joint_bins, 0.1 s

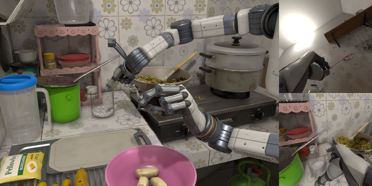R joints 75 47 -92 82 32 -106 169, 522 -409 159, 52 -41 -75, -52 -85 10, 72, tips 15 -12 123, 16 106 124, 6 44 74, -10 40 66, -21 39 59. L joints 47 25 -90 91 -81 -83 123, 533 26 249, 99 -13 -1, -2 -10 -99, 0, tips 15 -40 125, 24 -54 125, 6 -53 125, -10 -43 56, -22 -41 51. Torso joints 602. Camera 686 485 455, -28 -89 -35, -96 30 0

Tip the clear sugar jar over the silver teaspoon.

111 123 152 117 111 126 131 191 128 128 128 128 128 128 128 128 128 128 128 128 128 128 128 128 128 128 129 128 128 128 0 128 128 128 128 128 128 128 128 128 128 128 128 128 128 128 127
